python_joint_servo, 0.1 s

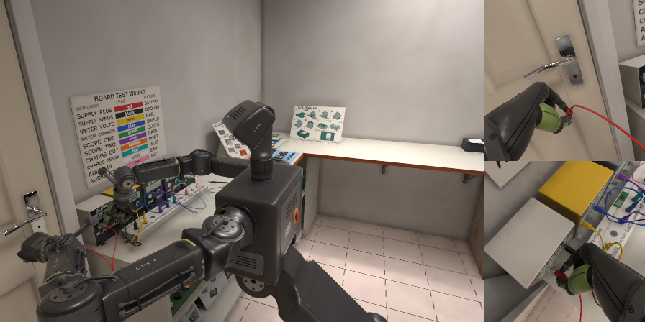R joints 92 5 -90 64 70 -81 151, 626 44 82, 31 57 -76, 24 -82 -52, 2, tips 15 34 124, 16 56 126, 7 45 62, -10 43 56, -22 42 51. L joints 106 74 -113 113 27 -30 91, 574 306 138, 51 -29 -81, -86 -14 -49, 1, tips 15 -34 125, 16 -55 126, 6 -45 63, -10 -43 56, -22 -42 51. Torso joints 287. Base. Camera -261 756 665, 39 -86 -32, -91 -41 -2
right.servo_j([1.603, 0.084, -1.576, 1.121, 1.229, -1.408, 2.628])
right.gripper.move(0.002)
right.move_thumb(0.015, 0.034, 0.124)
right.move_index(0.016, 0.056, 0.126)
right.move_middle(0.007, 0.045, 0.062)
right.move_ring(-0.010, 0.043, 0.056)
right.move_little(-0.022, 0.042, 0.051)
left.servo_j([1.846, 1.300, -1.973, 1.968, 0.463, -0.519, 1.596])
left.gripper.move(0.001)
left.move_thumb(0.015, -0.034, 0.125)
left.move_index(0.016, -0.055, 0.126)
left.move_middle(0.006, -0.045, 0.063)
left.move_ring(-0.010, -0.043, 0.056)
left.move_little(-0.022, -0.042, 0.051)
torso.move(0.287)
base.move(0.000, 0.000, 0.000)

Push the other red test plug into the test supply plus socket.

right.servo_j([1.604, 0.088, -1.575, 1.130, 1.228, -1.412, 2.633])
right.gripper.move(0.000)
right.move_thumb(0.016, 0.042, 0.122)
right.move_index(0.017, 0.047, 0.122)
right.move_middle(0.007, 0.045, 0.063)
right.move_little(-0.022, 0.041, 0.051)
left.gripper.move(0.000)
left.move_thumb(0.017, -0.055, 0.117)
left.move_index(0.020, -0.035, 0.117)
left.move_ring(-0.010, -0.042, 0.056)
